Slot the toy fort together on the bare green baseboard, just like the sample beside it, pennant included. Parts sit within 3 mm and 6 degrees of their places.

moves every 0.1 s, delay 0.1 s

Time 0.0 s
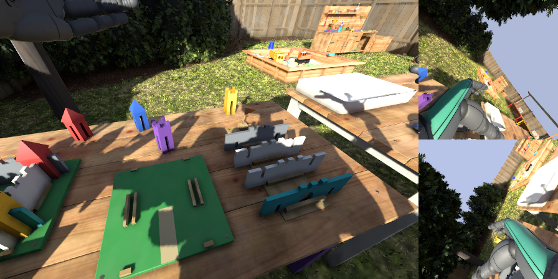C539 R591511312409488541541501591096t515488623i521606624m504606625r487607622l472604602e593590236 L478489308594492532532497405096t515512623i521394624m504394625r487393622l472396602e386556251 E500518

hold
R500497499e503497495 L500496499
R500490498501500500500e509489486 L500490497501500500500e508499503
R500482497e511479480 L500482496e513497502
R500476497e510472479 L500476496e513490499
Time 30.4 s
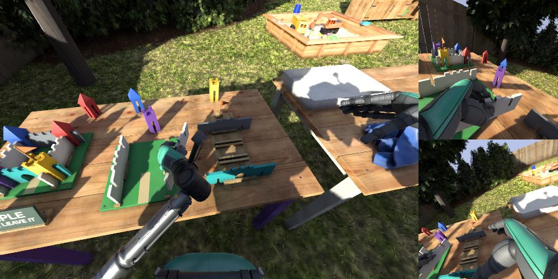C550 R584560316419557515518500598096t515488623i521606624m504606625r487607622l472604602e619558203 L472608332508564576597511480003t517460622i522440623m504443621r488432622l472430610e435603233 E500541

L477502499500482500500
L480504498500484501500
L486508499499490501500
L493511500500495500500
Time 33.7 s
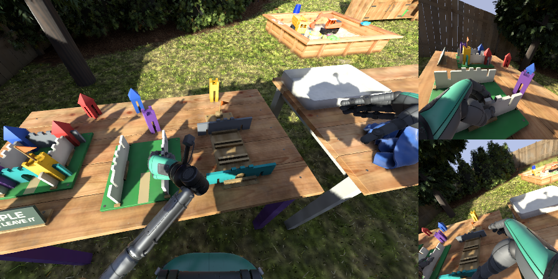C550 R584560316419557515518500598096t515488623i521606624m504606625r487607622l472604602e619558204 L461618332488564576599512506006t517461623i522439623m504442622r488432622l472429610e438603233 E500541

L499497500t500502500i500498500m500498500r500497500l500497500
L500488500t500503500i500497500m500496500r500497500l500497500
L500478500m500498500r500499500l500499500
L500468500t499505501i500499501m500499501r500502500l500502500
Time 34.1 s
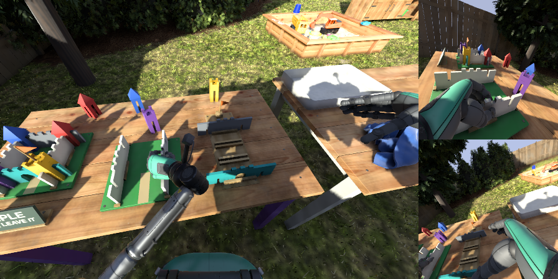C550 R584560316419557515518500598096t515488623i521606624m504606625r487607622l472604602e619558203 L461615332488564576599512506011t517464623i522436623m504439621r487428622l472426610e438603233 E500541

L501461501t499507501i500499501m500498502r500504500l500504500
L506463504498504501500t498507501i499499501m500496503l500504500
L511471508494508502500t498505501i499498501m500496502e504498518
L515483512491511502500t499503501m500496502e504497520
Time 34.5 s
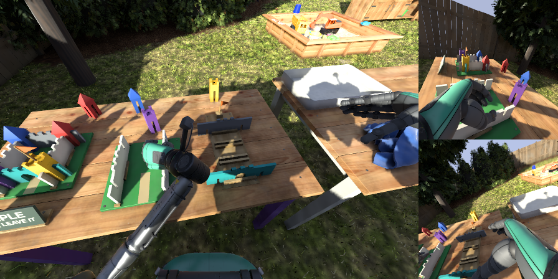C550 R584560316419557515518500598096t515488623i521606624m504606625r487607622l472604602e619558203 L462600333490566574599513502021t516471624i522435624m504436624r488432622l472429610e440602239 E500541

L518492514490512502500t499502500
L519497515489513503500
L520499515488514503500
L520499515488514502500i500499500
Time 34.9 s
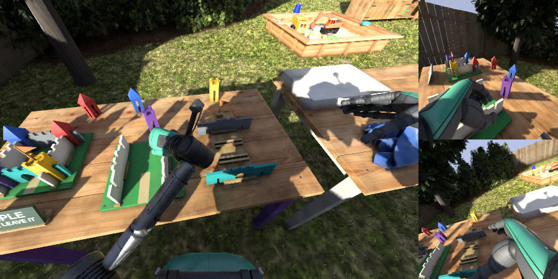C550 R584559316419557515518500598096t515488623i521606624m504606625r487607622l472604602e619558203 L470597339500577564597516481025t515473624i521433625m504433625r488432622l472430610e444600247 E500541

L520499516489514502500
L520499516489514502500
L521499516490515502500
L522499516491515501500
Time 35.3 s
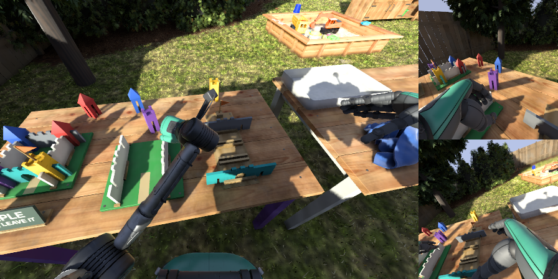C550 R584559316419557515518500598096t515488623i521606624m504606625r487607622l472604602e619558203 L480598345509587548590514459026t515473624i521432625m504433625r488432622l472430610e448598254 E500541

L522499517492516500500
L523500518493517499500e504491518
L524500518495517499500e502490517
L525500518497517497500e495489519
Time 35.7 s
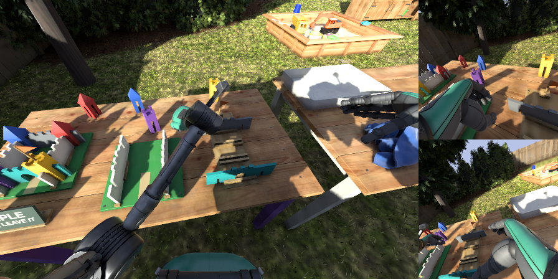C550 R584559316419557515518500598096t515488623i521606624m504606625r487607622l472604602e619558203 L490598352518592535578508437026t515473624i521432625m504433625r488432622l472430610e451594262 E500541

L525500518498517495500e486488521
L523500517500517494500e481488520
L523500517502517493500e479488518
L522500516504516492500e480489514
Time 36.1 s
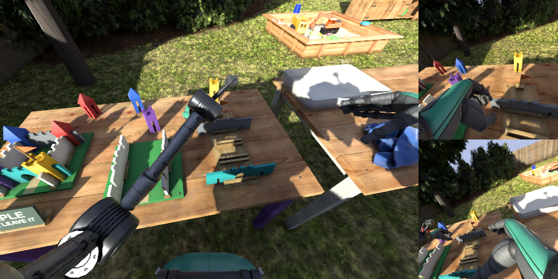C550 R584560316419557515518500598096t515488623i521606624m504606625r487607622l472604602e619558203 L501598359532591526560502420026t515473624i521432625m504433625r488432622l472430610e444588271 E500541

L521501515505515491500e482491510
L520501515506515490500e483492508
L519501514506514489500e484492507
L518501514506514489500e485491507
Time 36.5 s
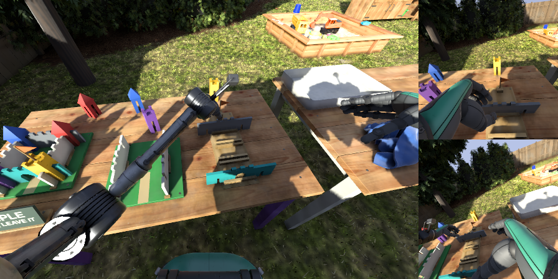C550 R584559316419557515518500598096t515488623i521606624m504606625r487607622l472604602e619558203 L511599366549584523540502408026t515473624i521432625m504433625r488432622l472430610e438584275 E500541

L518501514507514489500e488490508
L518503514507514489500e493493506
L518503514506513489500e499495505
L517505513506512490500
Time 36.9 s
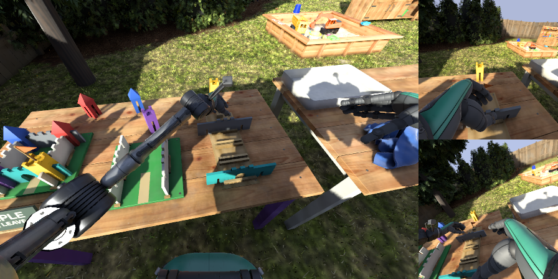C550 R584560316419557515518500598096t515488623i521606624m504606625r487607622l472604602e619558203 L520599372565574518520505402026t515473624i521432625m504433625r488432622l472430610e435581278 E500541

L515506512506510491500
L509510508504507494500
L504512504502503497500
L502509501501501498500
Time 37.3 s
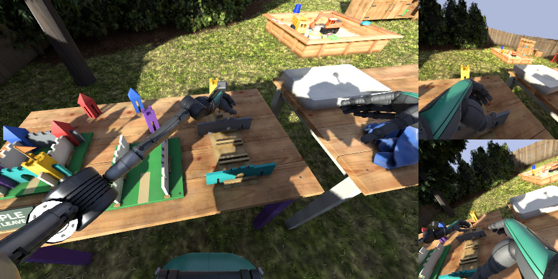C550 R584559316419557515518500598096t515488623i521606624m504606625r487607622l472604602e619558203 L526602376574566513508510401026t515473624i521432625m504433625r488432622l472430610e437579280 E500541

L501505500
hold
hold
hold
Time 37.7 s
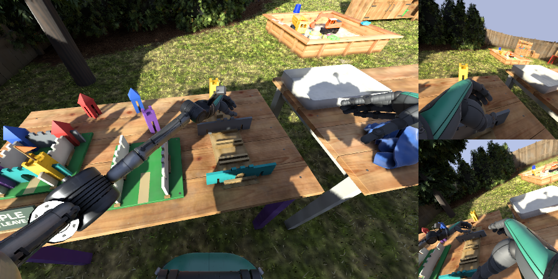C550 R584559316419557515518500598096t515488623i521606624m504606625r487607622l472604602e619558203 L526604376575565513508511401026t515473624i521432625m504433625r488432622l472430610e437580280 E500541

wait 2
L499507498
L498515497
L498522498
L499524500
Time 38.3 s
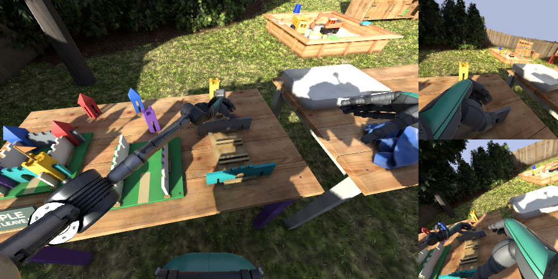C550 R584559316419557515518500598096t515488623i521606624m504606625r487607622l472604602e619558203 L526608375575565513508511401026t515473624i521432625m504433625r488432622l472430610e438581278 E500541

L500523500
L500518500
L500514500
L500511500
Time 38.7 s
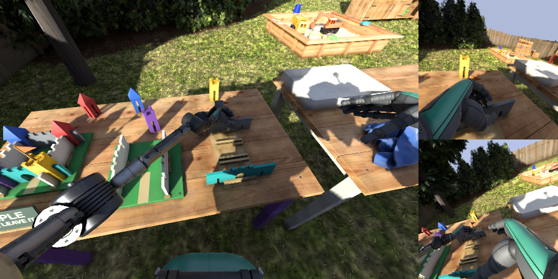C550 R584559316419557515518500598096t515488623i521606624m504606625r487607622l472604602e619558203 L526617375575565513508511401026t515473624i521432625m504433625r488432622l472430610e439582278 E500541

L500506500
hold
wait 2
Lt501488500i501505500m500507499
Lt503481496i501511497m501511496
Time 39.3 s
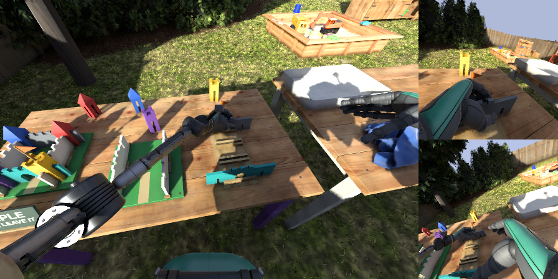C550 R584559316419557515518500598096t515488623i521606624m504606625r487607622l472604602e619558203 L526620375575565513508511401025t515473624i521432625m504433625r488432622l472430610e440582278 E500541

Lt503480495i500511496m501511495
Lt504479493i499511496m501511495
Lt503479491i499511495m500510494
Lt503477489m500510494
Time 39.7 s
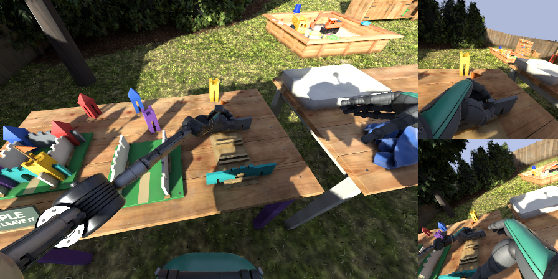C550 R584559316419557515518500598096t515488623i521606624m504606625r487607622l472604602e619558203 L526620375575565513508511401004t517459623i522440623m504442622r488432622l472430610e440582278 E500541

hold
hold
Lt502479490
hold
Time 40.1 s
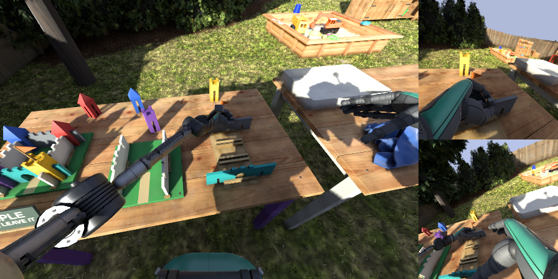C550 R584559316419557515518500598096t515488623i521606624m504606625r487607622l472604602e619558203 L526620375575565513508511401003t517458622i522439623m504442622r488432622l472430610e440582278 E500541

hold
L500490499
L500480499
L500471500
L499464499e491493505
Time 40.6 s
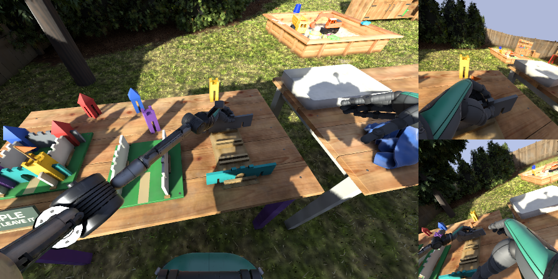C550 R584559316419557515518500598096t515488623i521606624m504606625r487607622l472604602e619558203 L526613375575565513508511401003t517458622i522439623m504442622r488432622l472430610e439582278 E500541

L495457497499499502500e488493505
L488454495498496503500e486495503
L477464490497491505500e483501497
L466477486496487508500
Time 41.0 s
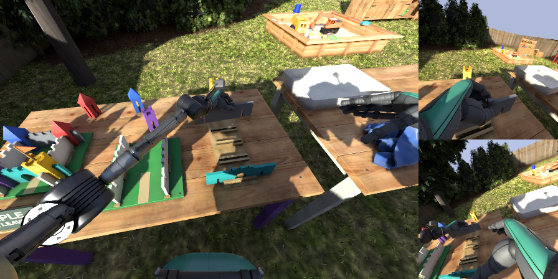C550 R584559316419557515518500598096t515488623i521606624m504606625r487607622l472604602e619558203 L520595373571568517514509401003t517458622i522439623m503442622r488432622l472430610e432580278 E500541

L461489483496486510500
L460495483496486510500
L457498483495486509500
L454499482495487508500
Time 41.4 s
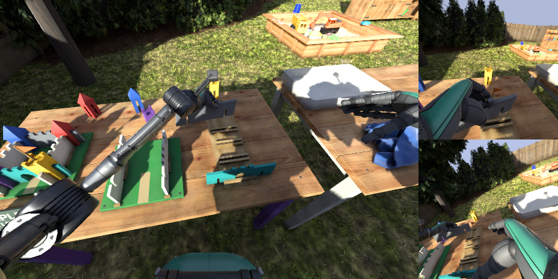C550 R584559316419557515518500598096t515488623i521606624m504606625r487607622l472604602e619558203 L502592367557578526534507406003t517458622i522439623m503442622r488432622l472430610e424582273 E500541

L451499481497491506500e469499484
L450500481498495504500e462496479
L448499481499500501500e457493473
L449500481501505498500e452490466
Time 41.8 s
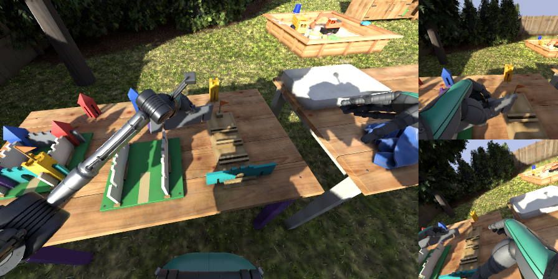C550 R584560316419557515518500598096t515488623i521606624m504606625r487607622l472604602e619558203 L481592359550582529542506410003t517458622i522439623m503442622r488432622l472430610e409581264 E500541

L450500482502510494500e448483460
L452500483503514492500e449474459
L454499484504515491500e452465461
L457500485504515491500
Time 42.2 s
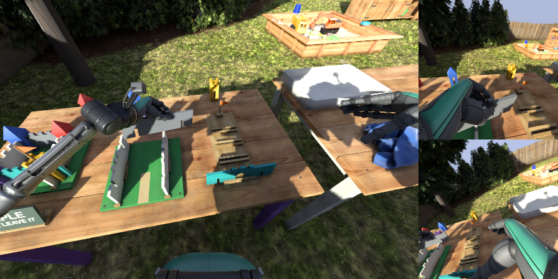C550 R584559316419557515518500598096t515488623i521606624m504606625r487607622l472604602e619558203 L460592352563574522526507404003t517458622i522439623m503442622r488432622l472430610e388571248 E500541

L461501488504514491500
L464502490504512492500e481471480
L473506494503508495500e492489486
L485511497502504497500
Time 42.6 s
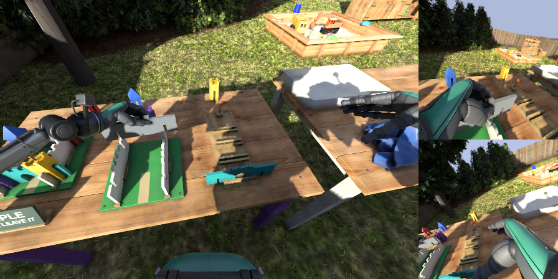C550 R584559316419557515518500598096t515488623i521606624m504606625r487607622l472604602e619558203 L446593347574566514510510401003t517458622i522439623m503442622r488432622l472430610e378559239 E500541

L494510499501502498500
L498506499
hold
hold
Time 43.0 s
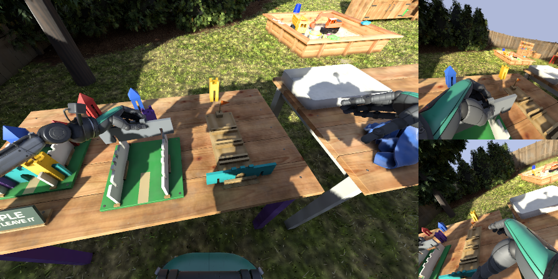C550 R584559316419557515518500598096t515488623i521606624m504606625r487607622l472604602e619558203 L444596346575565513508511401003t517458622i522439623m503442622r488432622l472430610e379560238 E500541

L500500500
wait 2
L498505500500502501500
L497511501500504502500
L498513501
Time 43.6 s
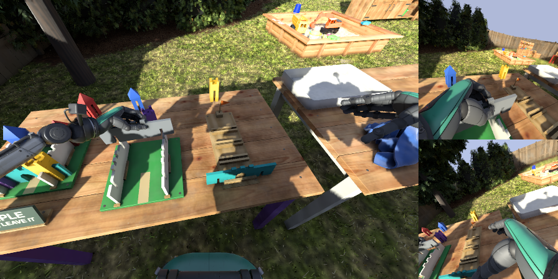C550 R584559316419557515518500598096t515488623i521606624m504606625r487607622l472604602e619558203 L444598347575565512506511401003t517458622i522439623m503442622r488432622l472430610e380562238 E500541

L499513501
L500517500
L500520500
L499518500
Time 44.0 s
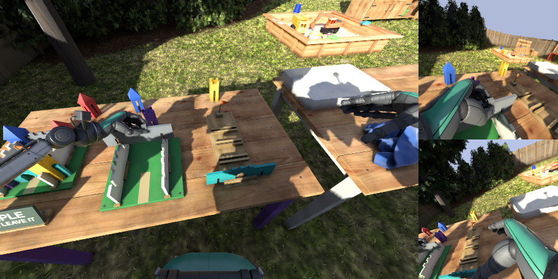C550 R584559316419557515518500598096t515488623i521606624m504606625r487607622l472604602e619558203 L444605347575566510504511401003t517458622i522439623m503442622r488432622l472430610e382567238 E500541

L499514500
L500511500
L500512500
L499516500
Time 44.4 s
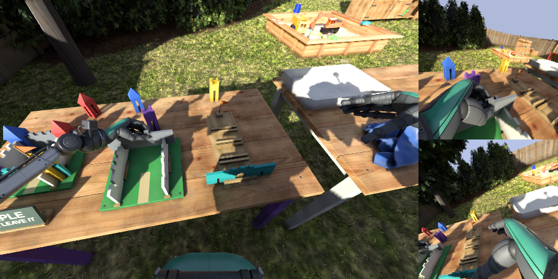C550 R584559316419557515518500598096t515488623i521606624m504606625r487607622l472604602e619558203 L444611347575566510504511401003t517458622i522439623m503442622r488432622l472430610e384570238 E500541

L499518500
L500515500
L500510500
hold
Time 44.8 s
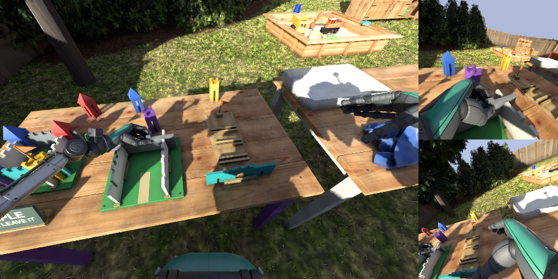C550 R584559316419557515518500598096t515488623i521606624m504606625r487607622l472604602e619558203 L444618347575566510504511401003t517458622i522439623m503442622r488432622l472430610e387574238 E500541

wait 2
L499501500t501489496i499506498m500505498
Lt499500500i500501500m500501500
Lt500501500i500499500m500499500r500499500l500499500
Lt500501500i500498500m500498500r500498500l500498500
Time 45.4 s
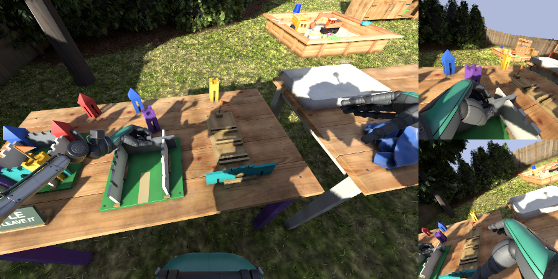C550 R584559316419557515518500598096t515488623i521606624m504606625r487607622l472604602e619558203 L444618347575566510504511401005t518460623i522438623m503442622r488432622l472430610e387574238 E500541

L500500500t500501500i500498500m500498500r500497500l500497500
L500497500t499502500i500497500m500497500r500496500l500496500
L501488499t499503500r500498500l500498500
L501479499i500499500m500499500r500501500l500501500
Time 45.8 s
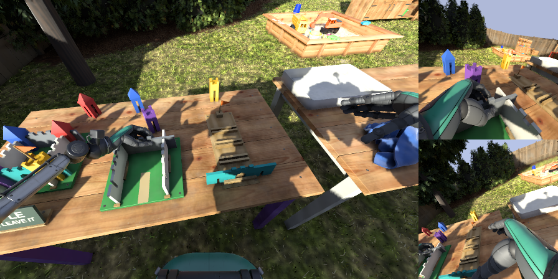C550 R584559316419557515518500598096t515488623i521606624m504606625r487607622l472604602e619558203 L444618347575566510504510401010t518462623i522435623m503439622r487428622l472426610e386573238 E500541

L501469500t499507501i500499501m500499502r500503500l500503500e487480502
L502462499t499508501i499499501m500497502r500504500l500504500
L511463496t498508501i499499501m501496502
L522470493t499506501
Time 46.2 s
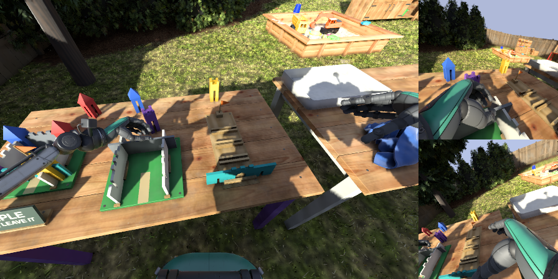C550 R584559316419557515518500598096t515488623i521606624m504606625r487607622l472604602e619558203 L444604347574566511505511401019t516469624i522434624m503436624r487431622l472429610e381564238 E500541

L535484489i500499501m501498501
L544496485t499502500m500498501
L549502484m500499501
L549503484
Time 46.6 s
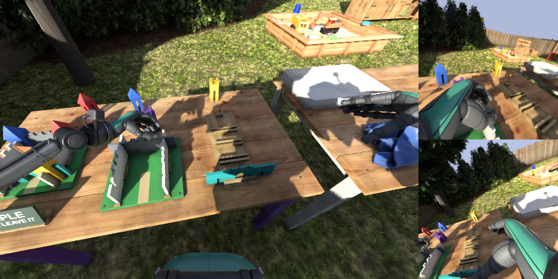C550 R584559316419557515518500598096t515488623i521606624m504606625r487607622l472604602e619558203 L460599341574566511504511401026t515473624i521433625m504433625r488432622l472430610e382566240 E500541

L549503484499499499500
L548503485
L547502485
L548503485
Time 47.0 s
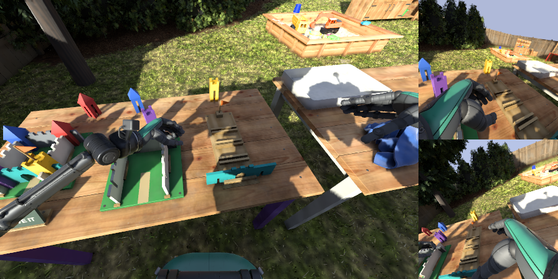C550 R584559316420557515518500598096t515488623i521606624m504606625r487607622l472604602e619558203 L481600335575565511506510401026t515474624i522433625m504433625r488432622l472430610e394581240 E500541

L548504485501499500500
L548503485
L548503484
L548503484
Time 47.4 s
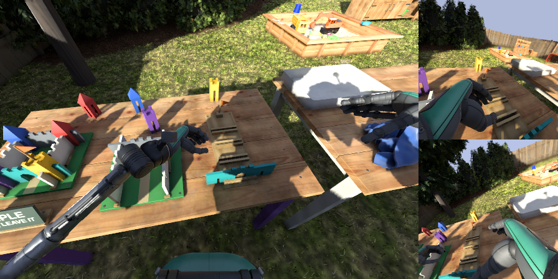C550 R584559316420557515518500598096t515488623i521606624m504606625r487607622l472604602e619558203 L502601328575565512506511401026t515474624i522433625m504433625r488432622l472430610e410594239 E500541

L548504485500499500500
L548504485
L546504485
L542503486499500499500e533507498
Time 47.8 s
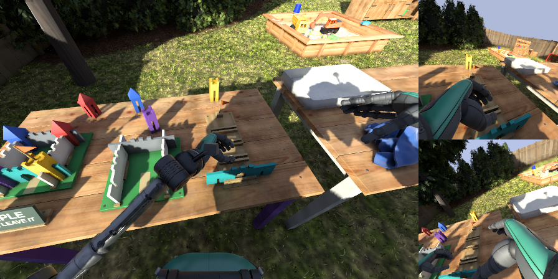C550 R584559316420557515518500598096t515488623i521606624m504606625r487607622l472604602e619558203 L523603321575565513507511401026t515474624i522433625m504433625r488432622l472430610e429601236 E500541

L531502490e520502504
L520501494e508500508
L510501497e502499507
L505500499e501500503
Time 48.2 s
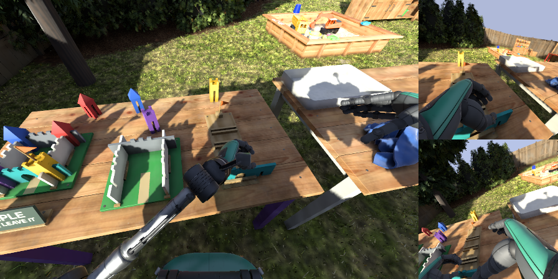C550 R584560316419557515518500598096t515488623i521606624m504606625r487607622l472604602e619558203 L535603317575565512507510401026t515474624i522433625m504433625r488432622l472430610e434602239 E500541

Le501500500
L500500499
hold
hold
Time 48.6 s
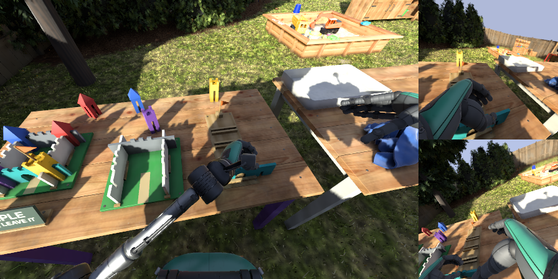C550 R584560316419557515518500598096t515488623i521606624m504606625r487607622l472604602e619558203 L536604317575565512507510401026t515474624i522433625m504433625r488432622l472430610e435602239 E500541

hold
L500508500
L501516499
L501523499
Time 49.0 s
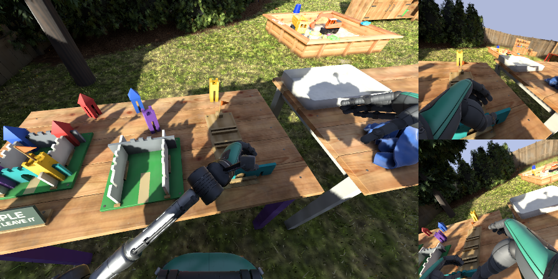C550 R584560316419557515518500598096t515488623i521606624m504606625r487607622l472604602e619558203 L536607317575565512507510401026t515474624i522433625m504433625r488432622l472430610e434602237 E500541

L500525500e497501494
L500523500e497500495
L500519500e498500496
L500515500
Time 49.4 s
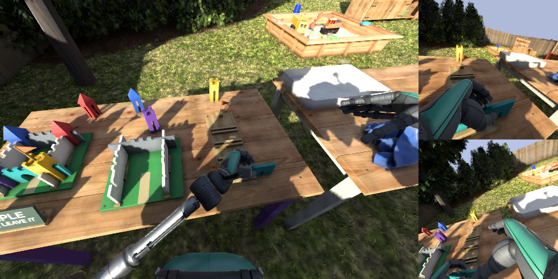C550 R584560316419557515518500598096t515488623i521606624m504606625r487607622l472604602e619558203 L536617317575565512507510401026t515474624i522433625m504433625r488432622l472430610e434602235 E500541

L499513500
L500507500
hold
hold
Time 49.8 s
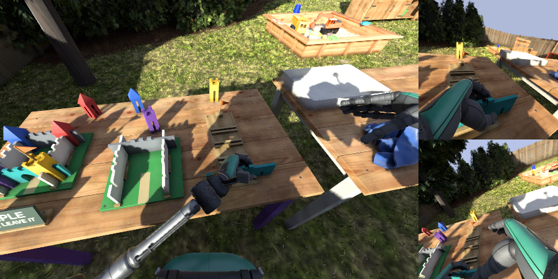C550 R584560316419557515518500598096t515488623i521606624m504606625r487607622l472604602e619558203 L536620317575565512507510401026t515474624i522433625m504433625r488432622l472430610e434602235 E500541

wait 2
Lt501493500i500506500m500507500
Lt502482497i500511497m500511496
Lt503480496i500511497m500511496
Lt503480494i500511496m500511495
Lt503479491i499511495m501510494
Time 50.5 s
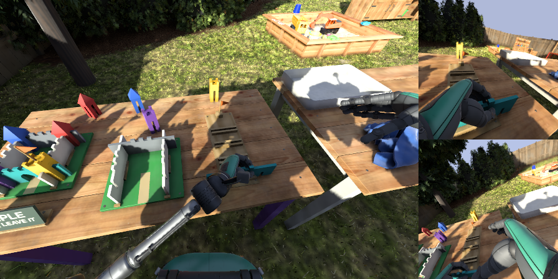C550 R584560316419557515518500598096t515488623i521606624m504606625r487607622l472604602e619558203 L536620317575565512507510401005t517461623i522440624m504442623r488432622l472430610e434602234 E500541

Lt503476489
hold
Lm500509495
Lt503478490
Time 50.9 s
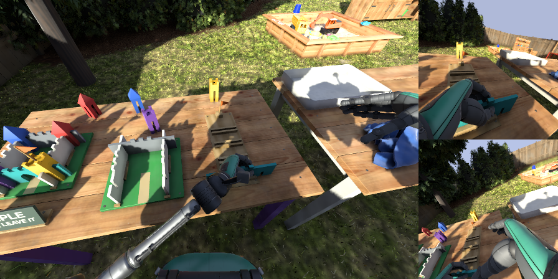C550 R584560316419557515518500598096t515488623i521606624m504606625r487607622l472604602e619558203 L536620317575565512507510401003t517460623i522440623m505442622r488432622l472430610e434602234 E500541

hold
hold
L500490500
L500480499
L500472500
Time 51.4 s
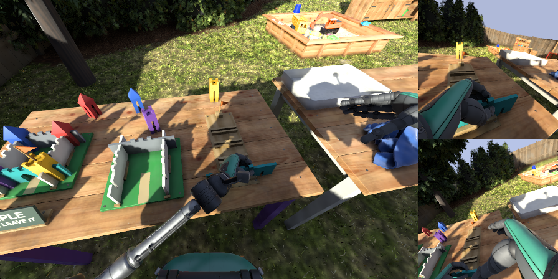C550 R584560316419557515518500598096t515488623i521606624m504606625r487607622l472604602e619558203 L536618317575565512507510401003t517459623i522440623m505442622r487432622l472430610e434602235 E500541

L500466500
L500458501e502498516
L499453502500499501500e498495527
L489455502499494503500e499494526
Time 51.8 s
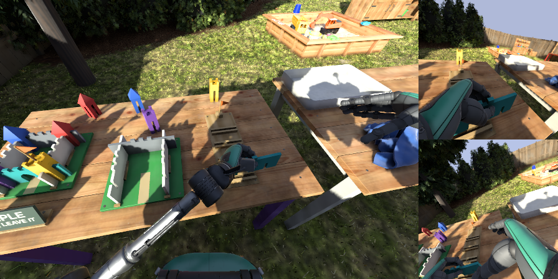C550 R584560316419557515518500598096t515488623i521606624m504606625r487607622l472604602e619558203 L536602317575565512508510401003t518459623i522440623m505443622r487432622l472430610e434601242 E500541

L479462502497490506500e499494523
L474476504496487508500e498493521
L472488506496486509500e501495515
L472495510496485509500e509499506
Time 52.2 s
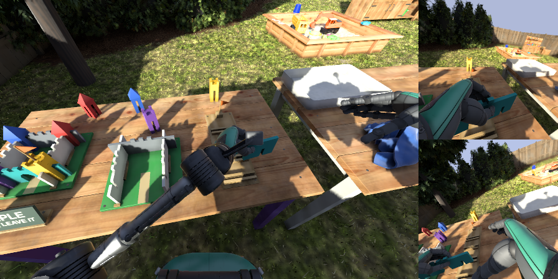C550 R584559316419557515518500598096t515488623i521606624m504606625r487607622l472604602e619558203 L527589319566572521522508403003t518459623i522440623m505443622r487432622l472430610e434599250 E500541

L471498513495486509500e513501503
L464499512496488508500e501500501
L455499510497490507500e486498498
L449499508e472497492
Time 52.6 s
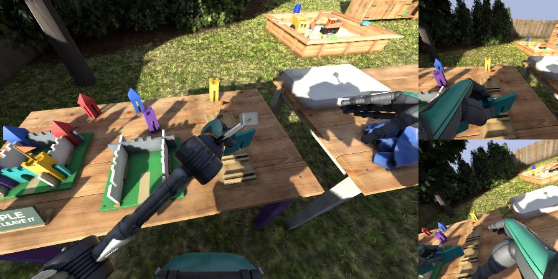C550 R584560316419557515518500598096t515488623i521606624m504606625r487607622l472604602e619558203 L512588324553580528540506408003t518459623i522440623m505443622r487432622l472430610e434598250 E500541

L448499508500500501500e462496487
L447499508501504498500e455493481
L447499507502506497500e451489475
L448499504503508496500e449483469
